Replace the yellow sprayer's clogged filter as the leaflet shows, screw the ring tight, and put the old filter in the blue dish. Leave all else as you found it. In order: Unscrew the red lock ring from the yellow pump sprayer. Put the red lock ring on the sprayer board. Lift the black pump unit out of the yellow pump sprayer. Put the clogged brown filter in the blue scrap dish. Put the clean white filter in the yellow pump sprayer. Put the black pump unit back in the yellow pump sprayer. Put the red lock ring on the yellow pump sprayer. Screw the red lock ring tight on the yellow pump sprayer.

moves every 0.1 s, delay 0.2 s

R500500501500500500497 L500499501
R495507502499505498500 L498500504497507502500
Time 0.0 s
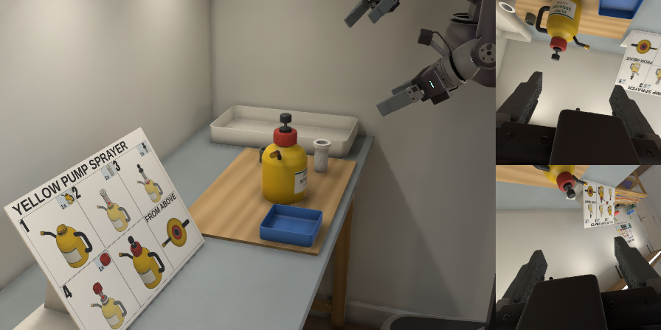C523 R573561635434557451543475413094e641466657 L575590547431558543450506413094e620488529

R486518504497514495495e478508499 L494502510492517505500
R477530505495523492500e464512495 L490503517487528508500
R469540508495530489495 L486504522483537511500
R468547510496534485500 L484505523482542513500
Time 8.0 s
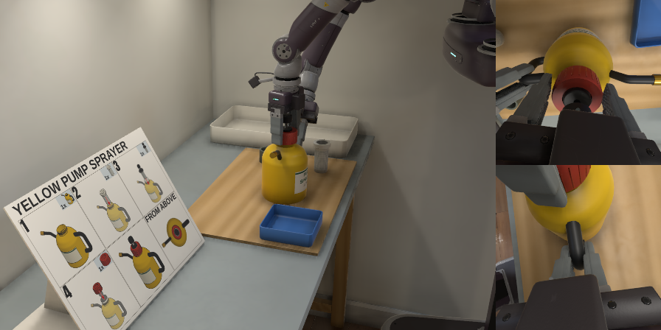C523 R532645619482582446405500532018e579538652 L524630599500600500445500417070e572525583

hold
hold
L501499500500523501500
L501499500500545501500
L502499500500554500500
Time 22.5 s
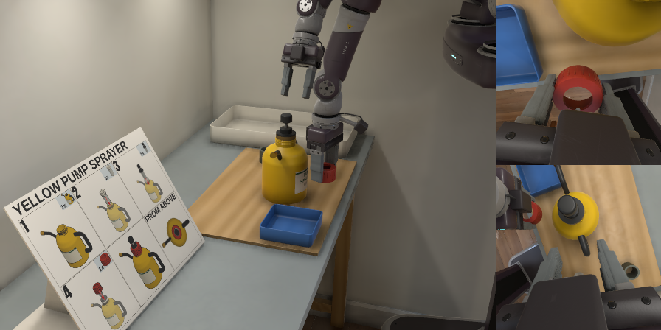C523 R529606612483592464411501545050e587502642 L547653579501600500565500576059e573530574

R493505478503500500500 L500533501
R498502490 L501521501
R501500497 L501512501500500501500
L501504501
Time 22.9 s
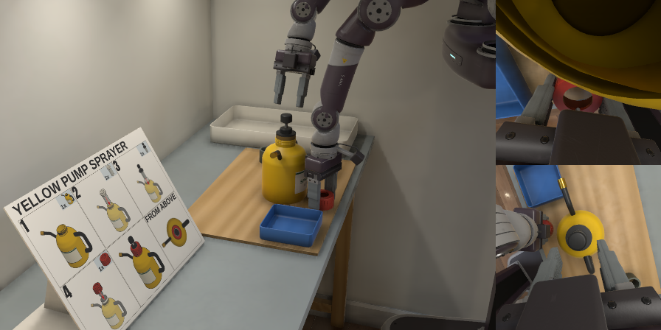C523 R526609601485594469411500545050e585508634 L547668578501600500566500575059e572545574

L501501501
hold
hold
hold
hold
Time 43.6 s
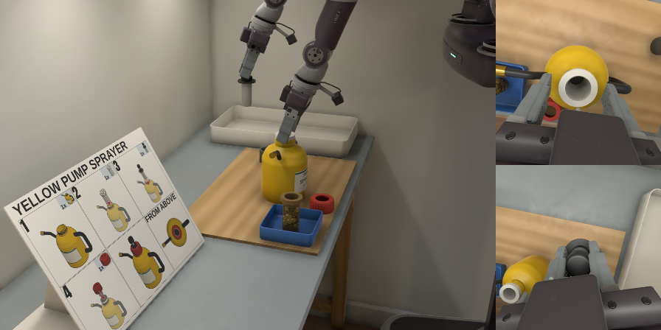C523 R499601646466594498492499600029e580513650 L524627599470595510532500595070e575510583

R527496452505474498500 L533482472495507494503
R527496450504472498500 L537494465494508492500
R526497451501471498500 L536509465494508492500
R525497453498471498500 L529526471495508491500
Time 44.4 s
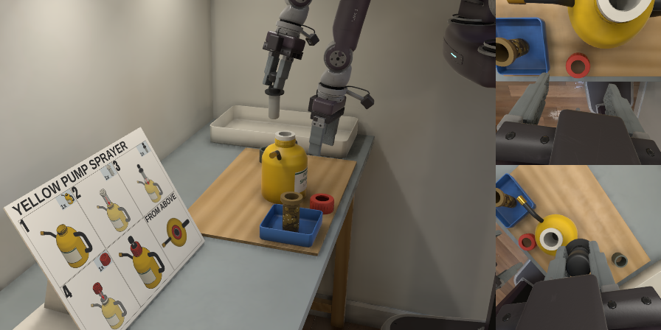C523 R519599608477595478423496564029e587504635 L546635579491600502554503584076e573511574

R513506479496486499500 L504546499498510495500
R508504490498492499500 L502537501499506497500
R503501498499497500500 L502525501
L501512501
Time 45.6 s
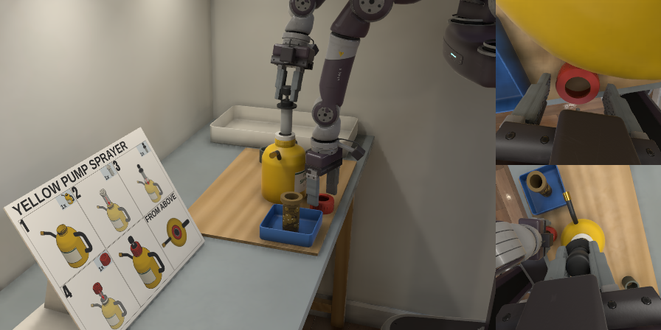C523 R524605598484594469411500545029e586509632 L547665579501600500566499575071e568541575

R502525500
R501528501 L501499501500500501500
R501526501 L501499500
R501520501
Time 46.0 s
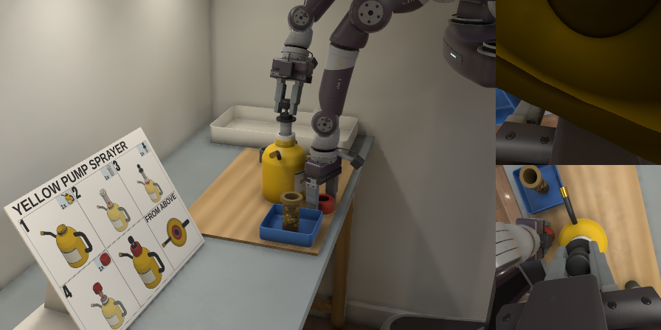C523 R524615597485594469411500545029e584516632 L547669579500600500566500575071e568544575

R501513501
R502506501
hold
hold
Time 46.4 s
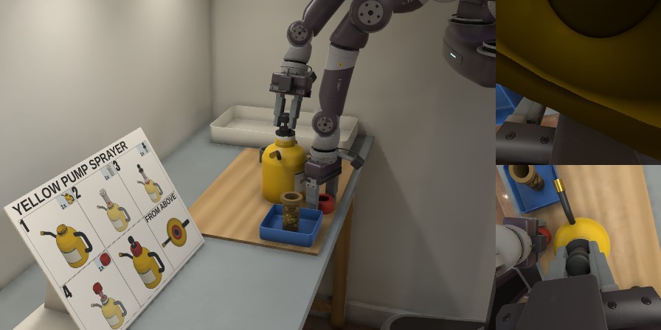C523 R524622598484594469411500545029e582521631 L547669579500600500566500575071e568544575

R502500501500500500521 L501499501500500500477
hold
hold
R501499500
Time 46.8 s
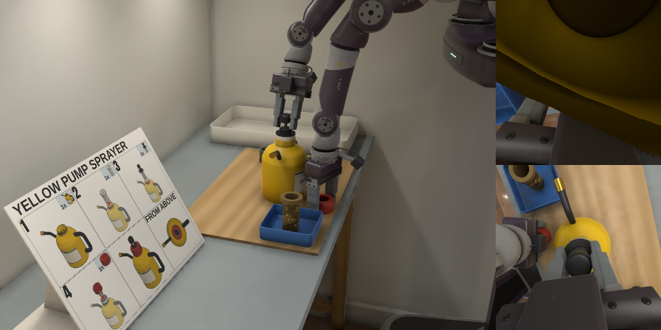C523 R524622598484594469411500545050e582521632 L547669579500600500566500575059e568544575

L501499500
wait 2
R504486505 L501485500
R507473512 L501471500
R511469525498499501500 L501457501500498500500
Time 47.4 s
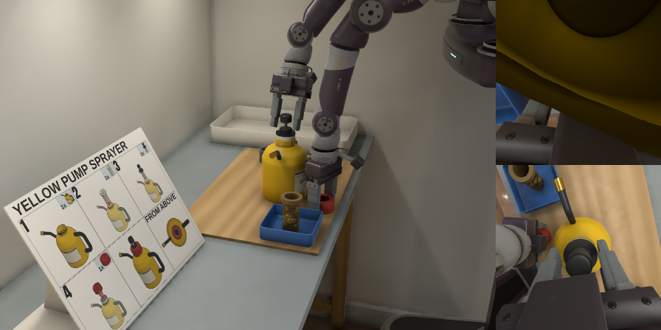C523 R524622598484594469411500545050e583519632 L547668579500600500566500575059e568542575

R516477538495499501500 L502450501500494500500
R517491547493499501500 L501447501500478499500
R517505551493499502500 L502449501499461499500
R517514552493500503500 L501450501499453499500
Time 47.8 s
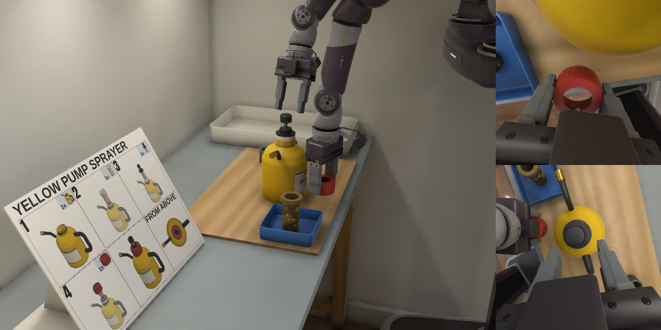C523 R529611609483592464410501544050e586508642 L547650579499600501560500580059e570523574

R516519548493500503500 L501451500500452499500
R511530531493496503500 L501450500500451499500
R505539512494493504500 L499450502500451499500
R501536497495492504500 L493451506500451499500
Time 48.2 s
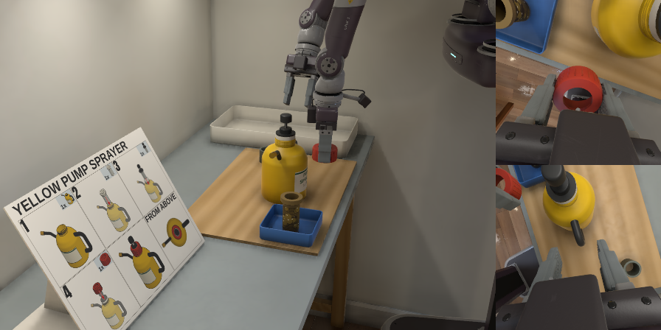C523 R535618630480586454410502543050e587514657 L547629579499600500496500600059e576504574

R499526489497493503500 L487454512500452499500
R499513491498496502500 L478464521500452499500
L469476528500452500500
L464491533500453500500
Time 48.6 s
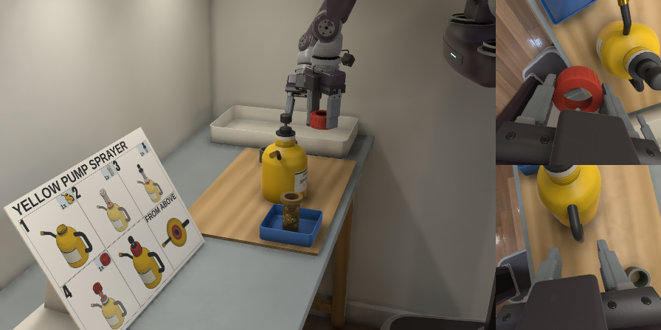C523 R535632629482582446406501533050e585528658 L542609583500600500432500573059e581493575

R500499500 L464503533500455500500
L471515526500460501500
L481522517500466502500
L492524508501476502500
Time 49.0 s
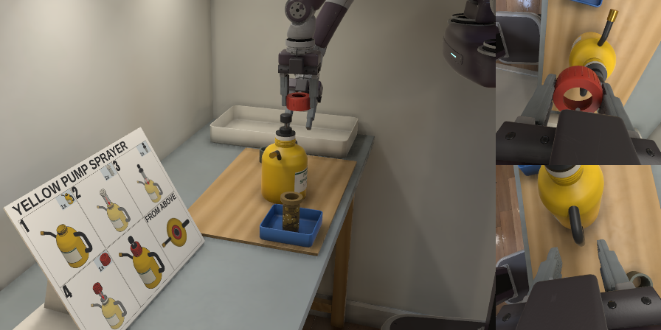C523 R535632629481582446406500533050e585528658 L527607596502600499401502514059e575503582

L499521502501486501500
L501512500501494501500
L501504500500498501500
hold
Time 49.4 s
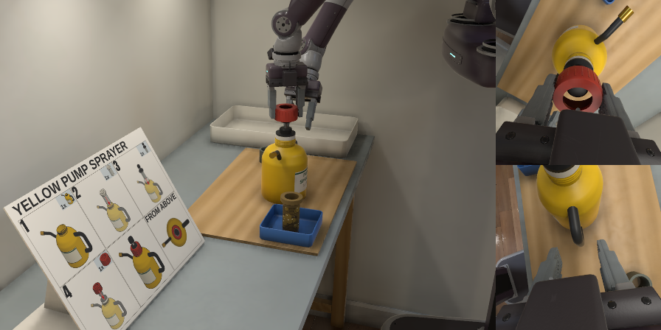C523 R535632628481582446406500533050e585527658 L524616599501600500402501483059e572511584

hold
hold
hold
R501499499 L502499499
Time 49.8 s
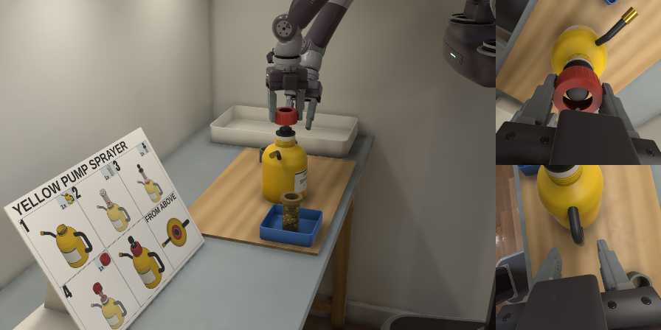C523 R535632628481582446406500533050e585528658 L524617599500600500402500482059e572511584

R501499498
L502499499
hold
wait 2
R500507494 L501501500
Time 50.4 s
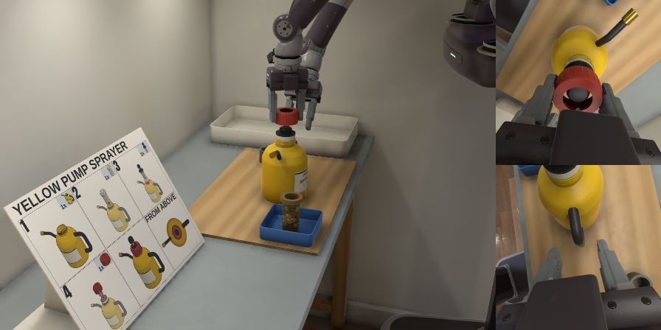C523 R535632628481582446406500533050e585528658 L524617599500600500402500482059e572511584

R498515488501500500490 L501505500
R496521484 L500510499
R495523483500500500496 L500514499
R497519485 L501517499
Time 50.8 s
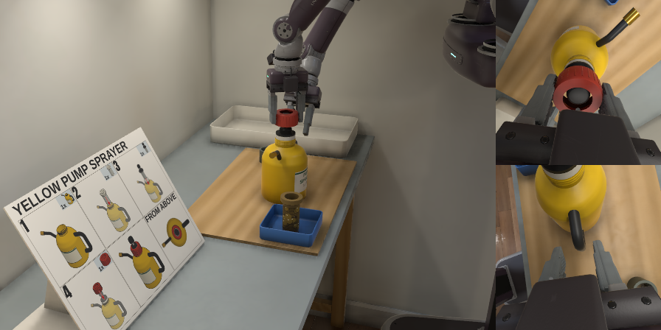C523 R533638624482582446406500533040e584533655 L524620599500600500402500482059e571513584

R499513490500500501500 L502517500
R500505495 L502515500
R501501499 L501513500
L501507500
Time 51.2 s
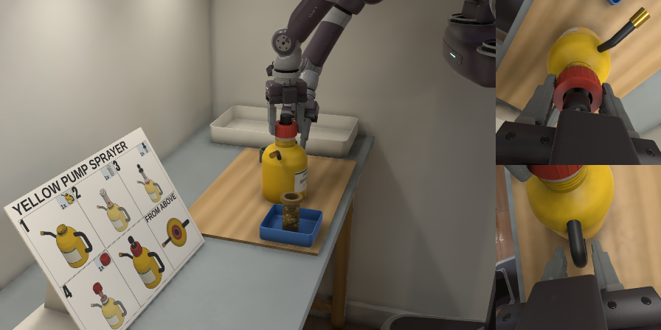C523 R532645619482582446405500532036e583540652 L524627599500600500402500482059e570519584

hold
hold
R500499500500500500471
hold
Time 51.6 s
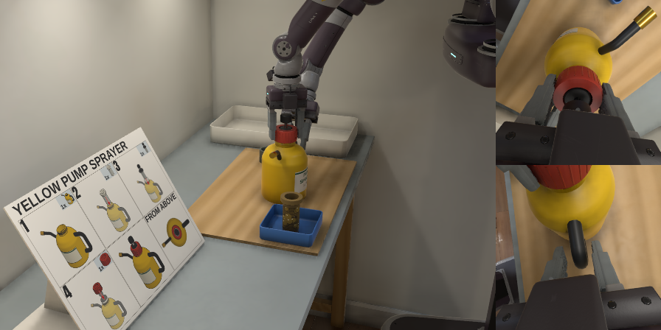C523 R532645619481582446405500533036e583540652 L524629599500600500402500482059e570520584

hold
hold
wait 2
L501501500500523499500
L501501500500546499500
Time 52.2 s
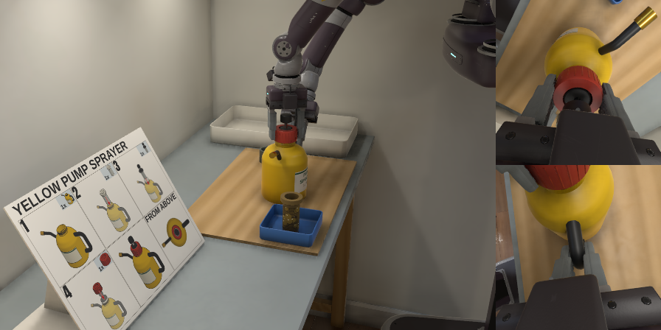C523 R532645619481582446406500533018e583540652 L524629599500600500402500482059e570520584

L501501500500555499500
L501501500500556499500
L502502500500555499500
L502502500500556499500
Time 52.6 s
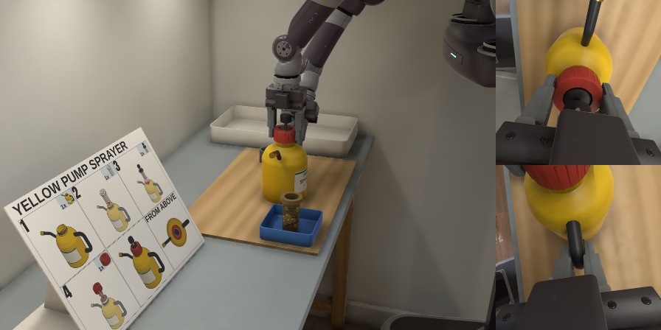C523 R532645619481582446406500533018e583540652 L524629599500600500415500552059e570520584

L502502500500556499500
L502501500500556499500
L502501499499556499500
L502502499499556500500
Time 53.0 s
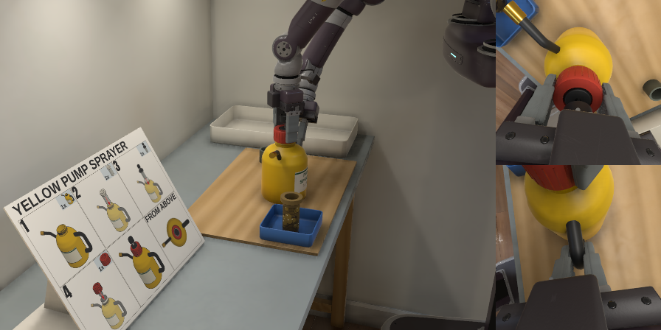C523 R532645619481582446406500533018e583540652 L524629599499600500480500598059e570520584

L502502499499556500500
L502502499499556500500
L502502499499556500500
L502501499499556500500
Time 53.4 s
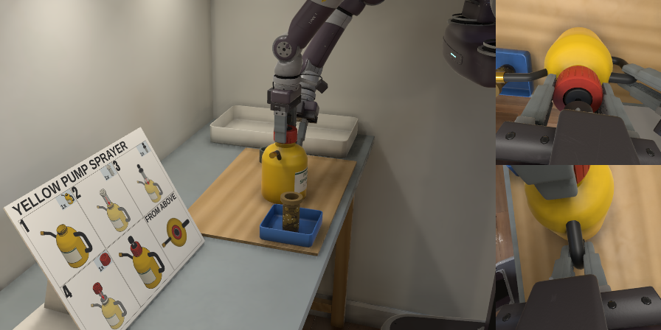C523 R532645619481582446406500533018e583540652 L524629599499600500558500581059e570520584

L501502499499556500500
L501502499499556500500
L501501499500556500500
L501501499500556500500
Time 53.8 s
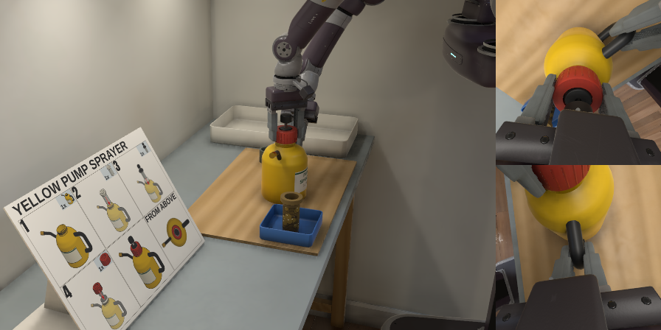C523 R532645619481582446406500533018e583540652 L524629599499600500599501513059e570521584

L501501499500556500500
L501502499500556500500
L501502499500556500500
L501502499500556500500
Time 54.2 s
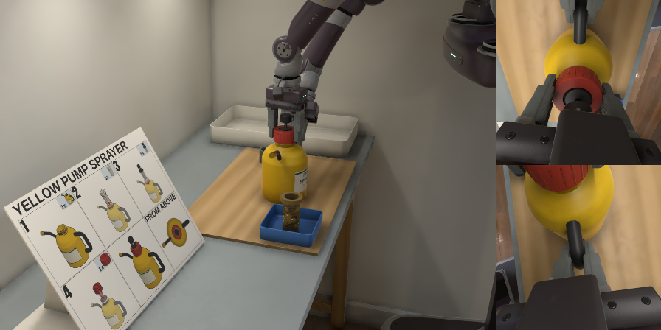C523 R532645619481582446406500533018e583540652 L524629599500600500577500436059e570521584

L501502499500556500500
L501502499500552500511
L501501499500534500500
L500501500
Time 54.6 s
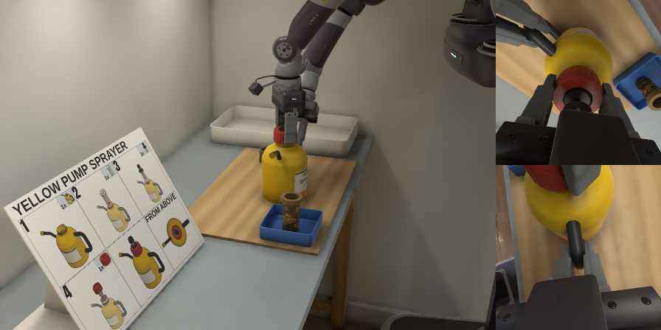C523 R532645619481582446406500533018e583540652 L524630599500600500507500400064e570521584

hold
L502499500
hold
hold
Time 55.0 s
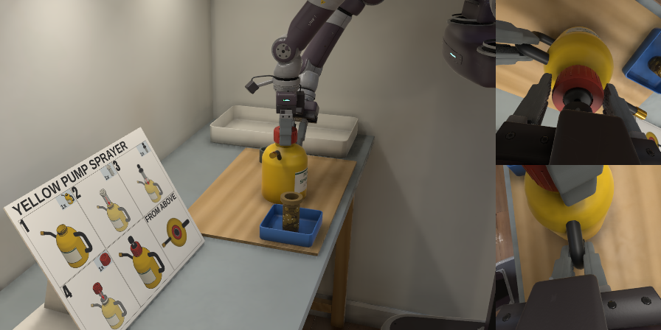C523 R532645619482582446405500533018e583540652 L524630599500600500496500400070e570521584

hold
L501499500500478500500
L501499500500455500500
L501499500500445500500
L501499500500445500500
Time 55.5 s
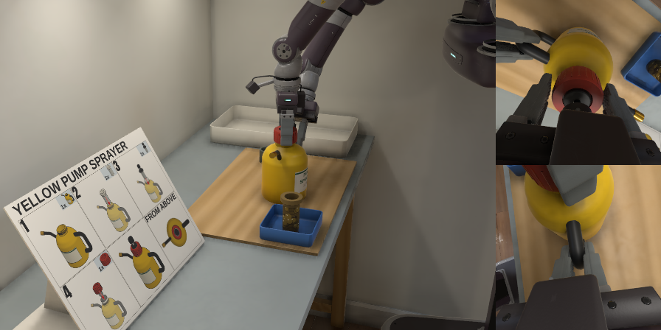C523 R532645619482582446405500533018e583540652 L524630599500600500518500402070e570521584

L501499500500445500500
L501499499499445500500
L502499499499445500500
L502499500500445500500
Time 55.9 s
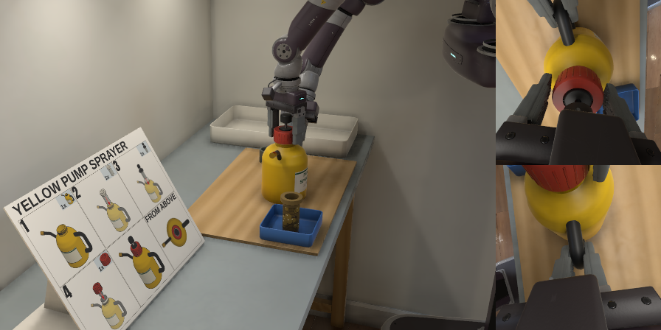C523 R532645619482582446405500533018e583540652 L524630599500600500584500446070e570521584

L501499500500445500500
L501499500500445500500
L501499500500445500500
L502499500500445500500
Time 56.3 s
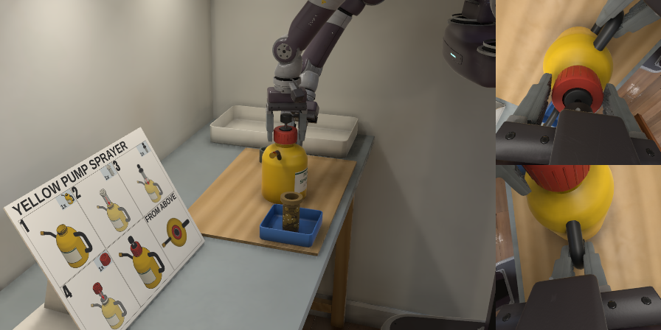C523 R532645619482582446405500533018e583540652 L524630599500600500597500524070e570521584

L501499500500444500500
L501499500500444500500
L501499500500445500500
L502499500500445500500
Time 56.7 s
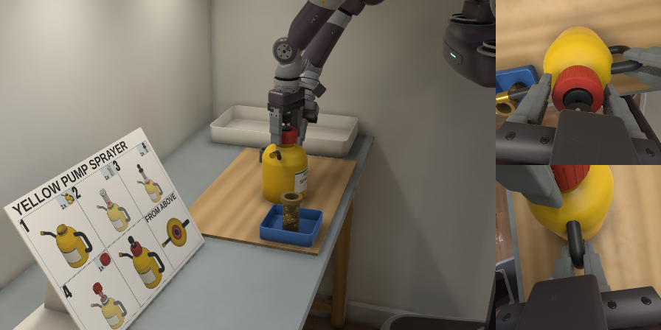C523 R532645619482582446405500533018e583540652 L524630599500600500548500588070e570521584

L501499500500445500500
L501499500500445500500
L501499500500445500500
L502499500500445500500
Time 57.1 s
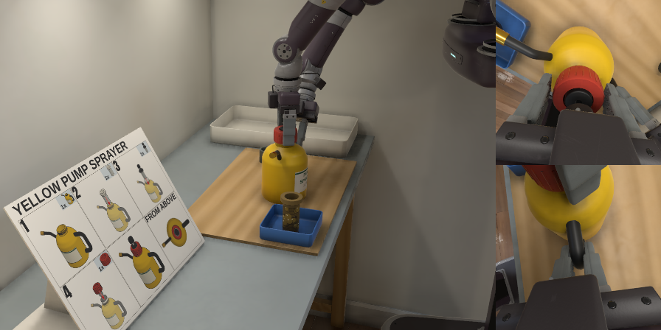C523 R532645619482582446405500533018e583540652 L524630599500600500468500595070e570521584

L501499500500445500500
L501499500500445500500
L501499500500445500500
L501499500500445500500
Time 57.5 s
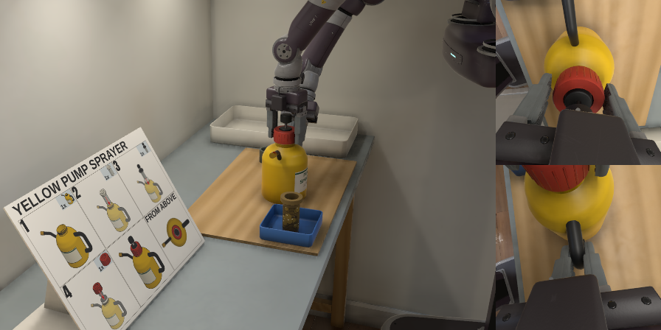C523 R532645619482582446405500533018e583540652 L524630599500600500409500542070e570522584

L501499500500445500500
L501499499500445500500
L501499499499445500500
L502499500499449500500
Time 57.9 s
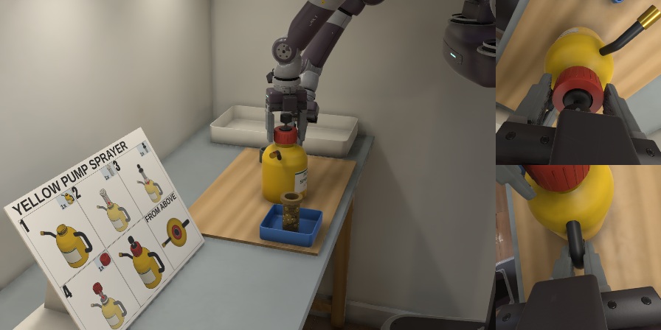C523 R532645619482582446405500533018e583540652 L524630599500600501407500462070e570522584

L502499500500468501500
L501499500500488501500
L501499500500498500500
L501499500500500500478
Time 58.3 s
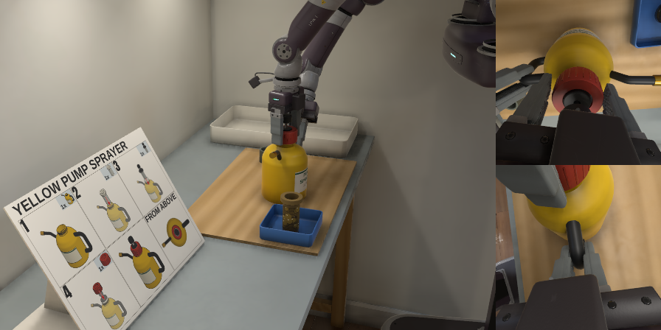C523 R532645619482582446405500533018e583540652 L524630599499600500444500417070e570521584

hold
L501499500500501500500
hold
hold
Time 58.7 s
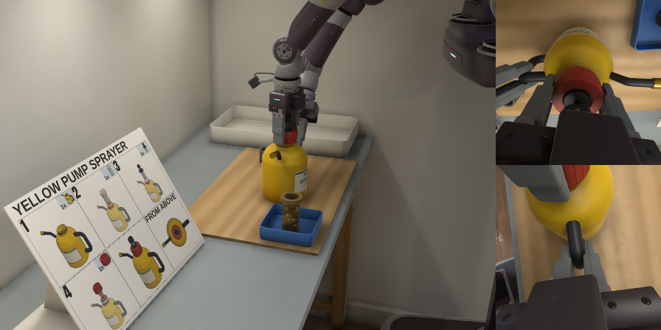C523 R532645619482582446405500533018e583540652 L524630599500600500445500417060e570521584

hold
L501499500500523500500
L501499500500545500500
L501499500500554500500
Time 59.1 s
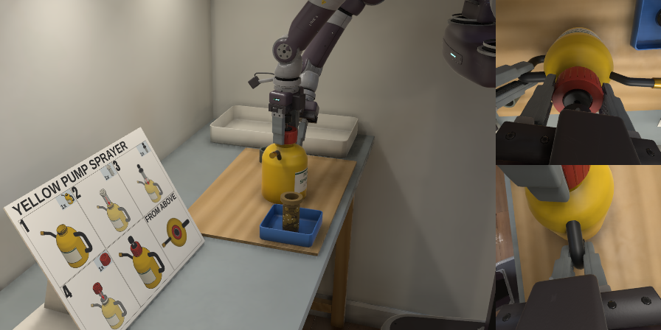C523 R532645619482582446405500533018e583540652 L524630599500600500434500424060e570521584

L501499500500555500500
L501499500500556500500
L501499500501555500500
L502499500501555500500
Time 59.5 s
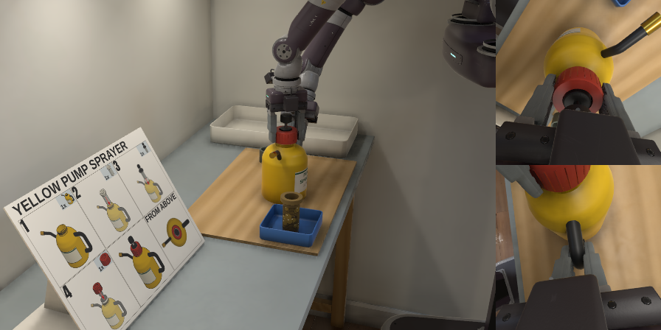C523 R532645619482582446405500533018e583540652 L524630599500600500400500496060e570522584

L502499500501555500500
L502499500501555500500
L501499500501555500500
L501499500500556500500
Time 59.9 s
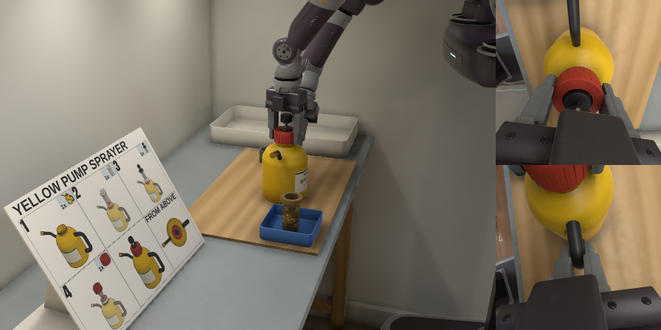C523 R532644619482582446405500532018e583540652 L524631599500600500428500570060e570522584

L502499500500555500500
L502499500501555500500
L502499500501555500500
L501499500501555500500
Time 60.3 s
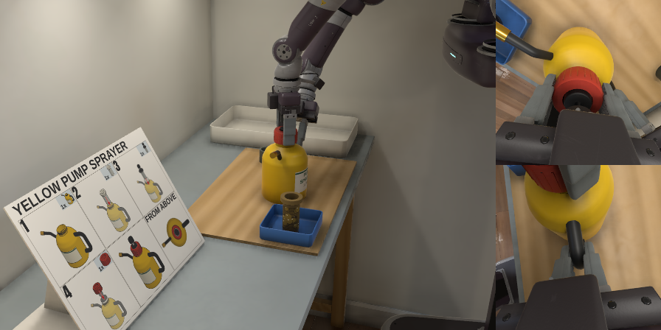C523 R532644619482582446405500532018e583540652 L524631599500600500503500600060e570522584

L501499500501555500500
L502499500501556500500
L502499500500555500500
L502499500500555499500
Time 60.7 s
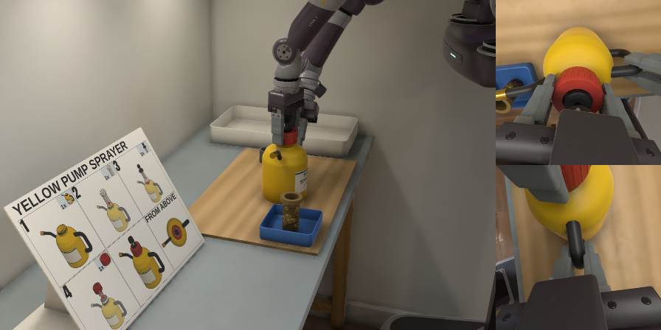C523 R532644619482582446405500532018e583540652 L524631599499600500575500566060e570522584

L501499499500555499500
L501499499501555500500
L501499499500556500500
L501499499500555500500
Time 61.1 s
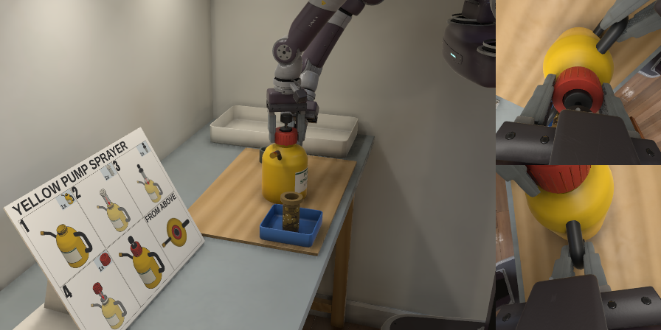C523 R532644619482582446405500532018e583540652 L524631599500600500600501491060e570522584

L501499499500555500500
L501499499500555500500
L501499500500555500500
L501499500500555500500
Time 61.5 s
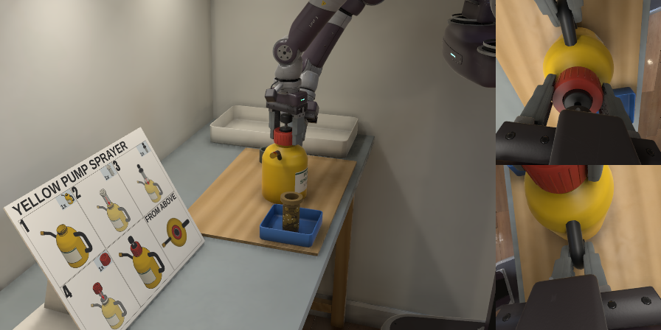C523 R532645619482582446405500532018e583540652 L524631599500600500561500421060e570522584

L501499500500552500510
L501499500500533500500
L501499500500512500500
hold
